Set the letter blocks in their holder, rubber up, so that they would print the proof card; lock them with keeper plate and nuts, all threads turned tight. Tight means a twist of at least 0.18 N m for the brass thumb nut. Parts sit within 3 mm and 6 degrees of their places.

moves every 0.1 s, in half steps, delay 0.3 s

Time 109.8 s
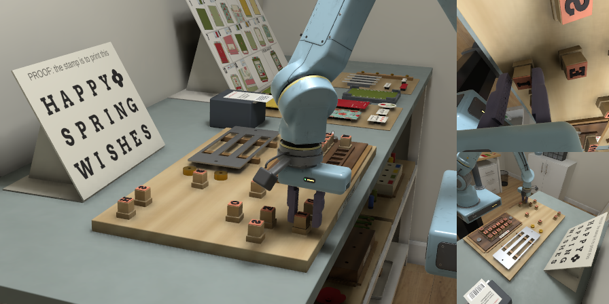C518 R529610492499600500410500543028e568490512

hold
R500500500500500500496
hold
hold
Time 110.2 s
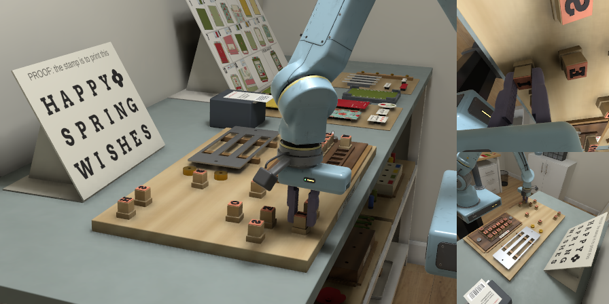C518 R529610492499600500410500543019e568490512

R500476500
R501452504
R508438523
R516440545
R526460574
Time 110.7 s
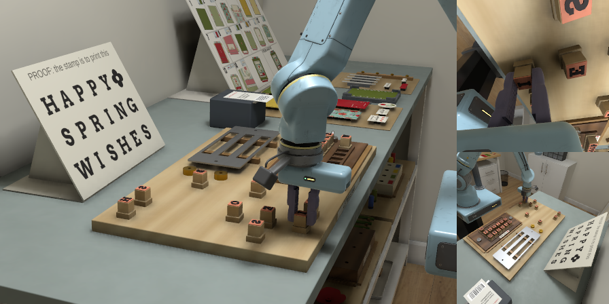C518 R529605492499600500410499543019e572487514

R532484591502498499500
R532498599504498501500
R533500601e525484546
R532500599504498501500e522486545
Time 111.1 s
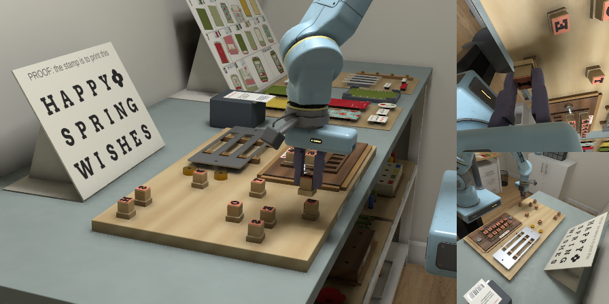C518 R533596504499600500409499542019e581480523

R532500599504498501500e523488541
R534500598505498502500e524490538
R533500601505498502500
R532500599506498500500
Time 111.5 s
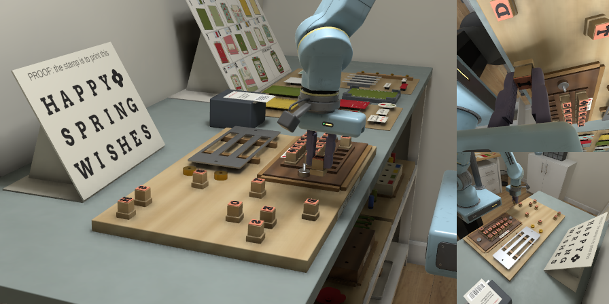C518 R541596529498600503409497541019e586476533

R533500601506498500500
R535500600505498502500
R532500599505498502500
R532500599504498501500
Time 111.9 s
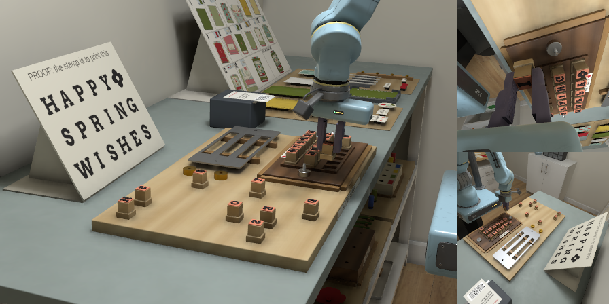C518 R548596551497600507408495539019e591475541

R532502597504498501500
R528512588505498502500
R525524572505498502500
R514532542
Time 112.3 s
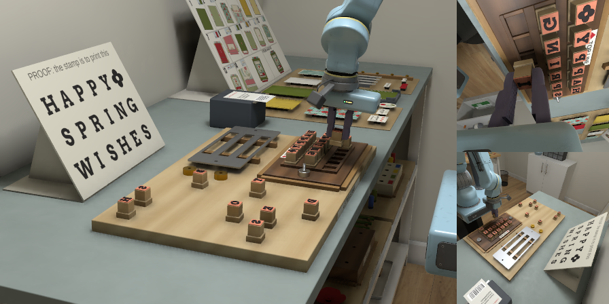C518 R555596573495599509407492537019e595475550

R506536517
R499524504502500499500
hold
hold
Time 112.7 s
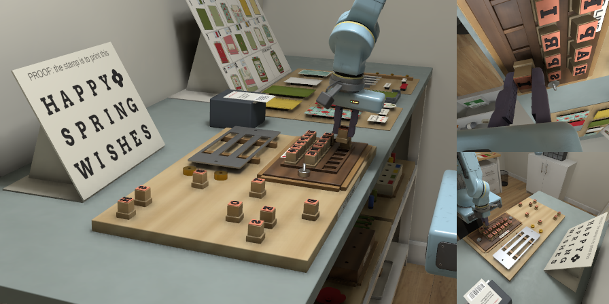C518 R559603583494599511407490536019e590478557

R499504498
R497510497
R499510496
R501506497497500499500
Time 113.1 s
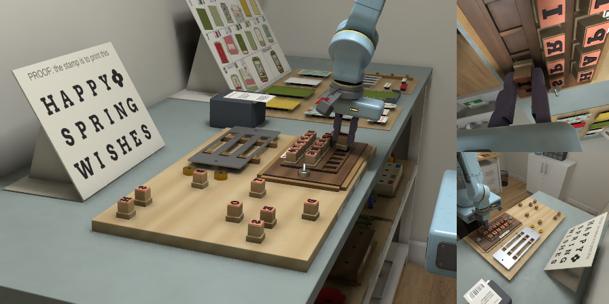C518 R559604583494599512407490536019e589479557

R502510499485500493500
R501514502475500490510
R501512502483500493508
R500508500493500498500
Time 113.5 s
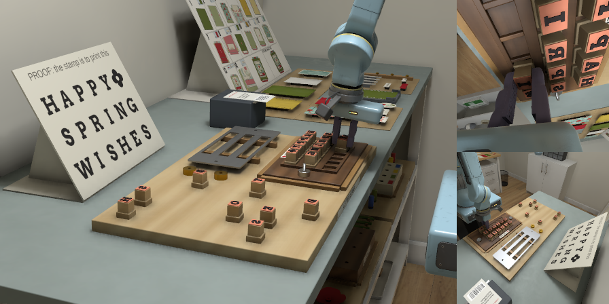C518 R558605583495599510407492536019e588480561

hold
hold
hold
R498492501
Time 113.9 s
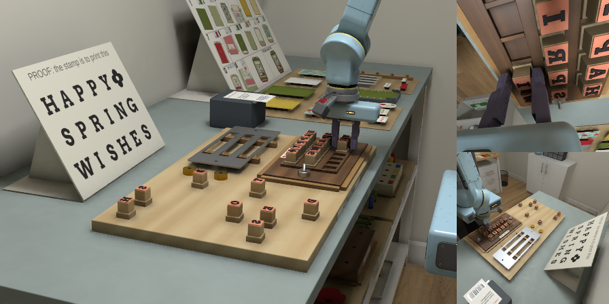C518 R558607583499600500407499536027e589482567

R496484499
R489474487
R482470468
R471480442
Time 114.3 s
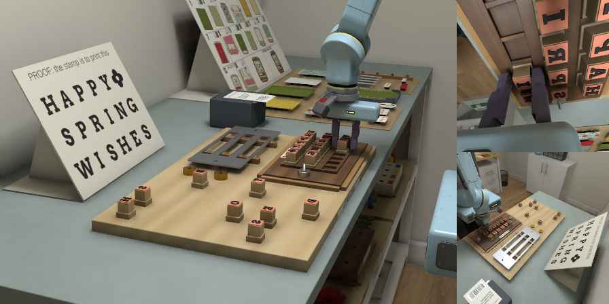C518 R558606583499600499407500536027e590481566

R461492418500500500504
R453498406
R454500406500498500500e472502455
R454502406e470504457
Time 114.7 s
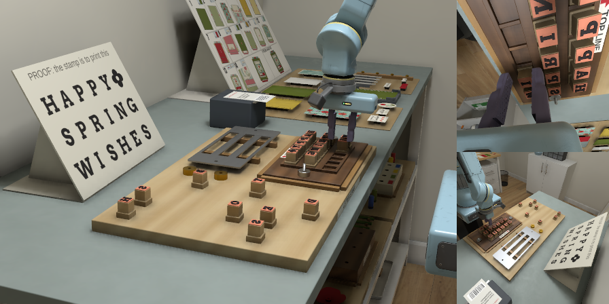C518 R553601574499600500407499536027e589478557

R454500406e469506454
R452500405e470508451
R453500406500498500500
R453500406
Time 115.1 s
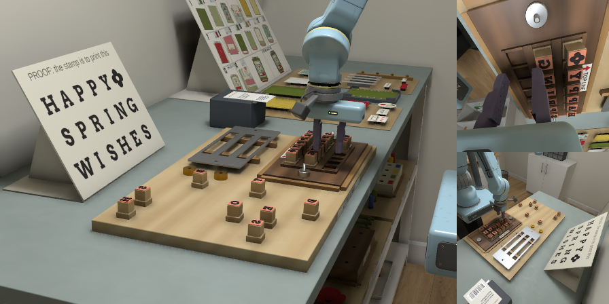C518 R542601550500600500407500535031e583479547

R454500404
R454500404
R455500408
R453500406500498500500
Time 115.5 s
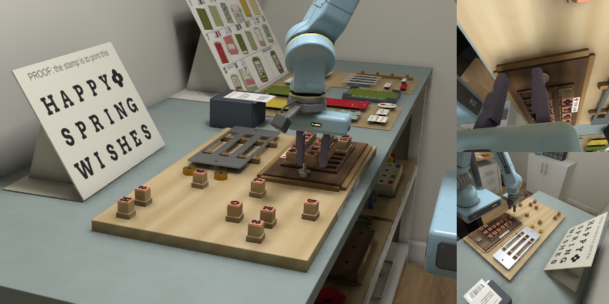C518 R533601532500600500406500535031e576482535

R453500406e470524457
R454500406
R455500408
R456502410
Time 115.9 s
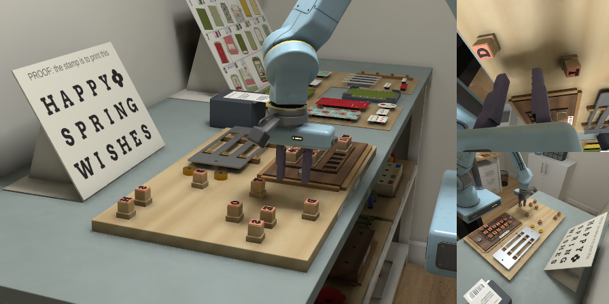C518 R521601508500600500406500534031e570486524

R460504421500498500500
R471510440
R480516460
R490512482
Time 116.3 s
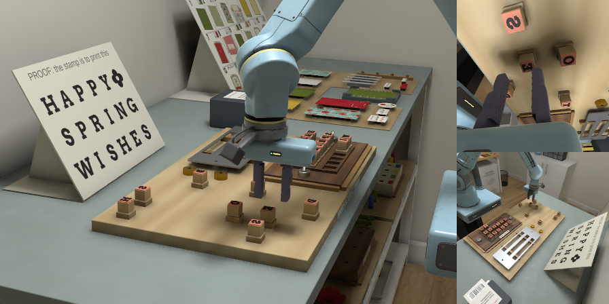C518 R512601489500600500406500534031e564493513

hold
hold
R500500500
R500504500
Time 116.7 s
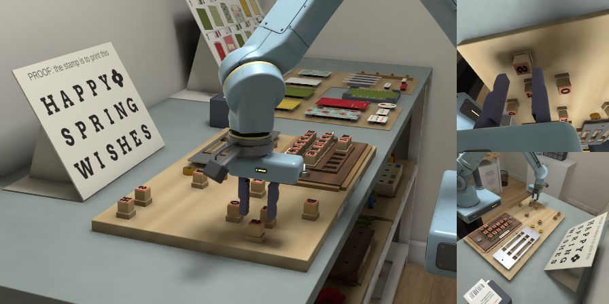C518 R509604483500600500406500533031e562496510

R502518499498500501500
R504532501498500501497
R504528501
R504518499
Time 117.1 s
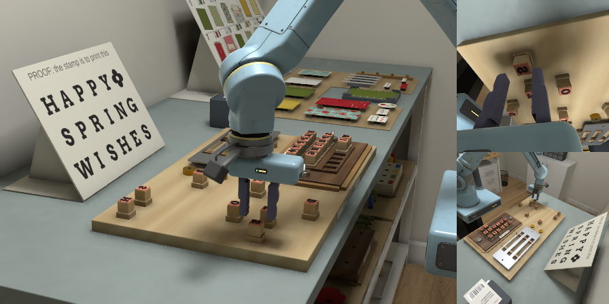C518 R510605483500600500406500533031e561496510

R503510497
hold
hold
R501498502500500500488
